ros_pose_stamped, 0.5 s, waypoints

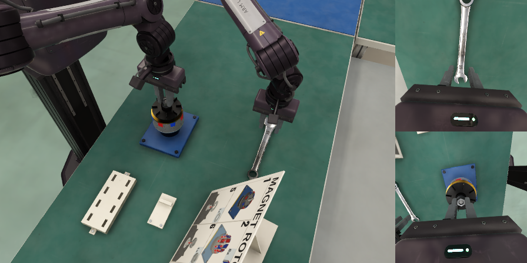R 394 51 152, 0 0 -100, -98 -19 0, 18. L 643 214 53, 0 0 -100, -97 -24 0, 35. Base. Camera 812 -339 812, -35 45 -82, 80 61 -1
right_pose: {position: {x: 0.3938, y: 0.0507, z: 0.1517}, orientation: {x: -0.770, y: 0.638, z: 0.000, w: 0.001}}
right_gripper: {position: 0.0181}
left_pose: {position: {x: 0.6427, y: 0.2143, z: 0.0528}, orientation: {x: 0.787, y: -0.617, z: -0.001, w: 0.000}}
left_gripper: {position: 0.0355}
base: {forward: 0.0000, left: 0.0000, turn_left: 0.000}

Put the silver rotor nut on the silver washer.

right_pose: {position: {x: 0.3938, y: 0.0510, z: 0.1501}, orientation: {x: -0.312, y: 0.950, z: 0.002, w: -0.003}}
right_gripper: {position: 0.0140}
left_pose: {position: {x: 0.6427, y: 0.2143, z: 0.0529}, orientation: {x: 0.787, y: -0.617, z: -0.001, w: 0.000}}
base: {forward: -0.0001, left: -0.0002, turn_left: 0.000}
